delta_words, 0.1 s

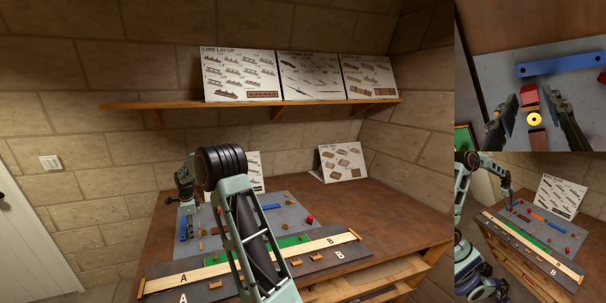R -176 622 530, 0 100 0, -33 0 95, 45. Base. Camera 690, 0 39 92, 100 0 0

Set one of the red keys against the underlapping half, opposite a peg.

R right 1 down 12 tipaway 0 B500500500
